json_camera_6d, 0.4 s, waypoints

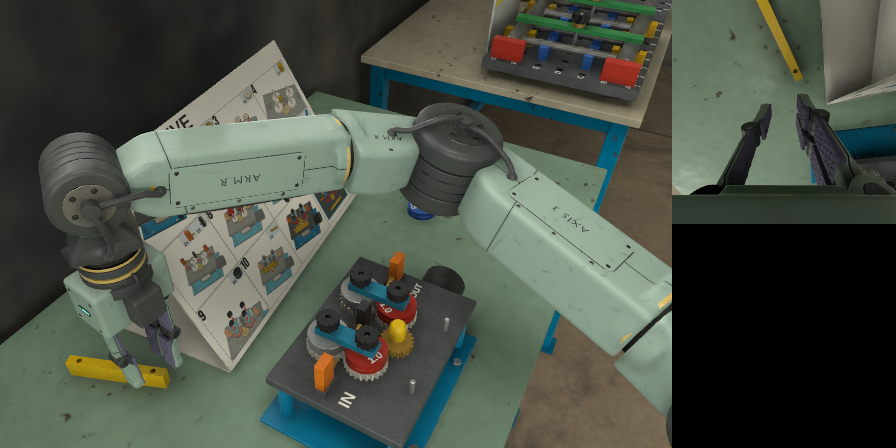R -212 153 664, 2 76 64, 62 -52 60, 31. Base. Camera 1467, 0 -76 -65
{"arm": {"position": [-0.212, 0.153, 0.664], "rotation": [-0.788, -0.385, 0.481, 0.615, -0.517, 0.595], "gripper": 0.031}, "base": [0.000, 0.000, 0.000]}

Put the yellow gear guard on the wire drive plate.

{"arm": {"position": [-0.280, 0.153, 0.725], "rotation": [-0.987, -0.104, 0.124, 0.162, -0.640, 0.751], "gripper": 0.031}, "base": [0.000, 0.000, 0.000]}
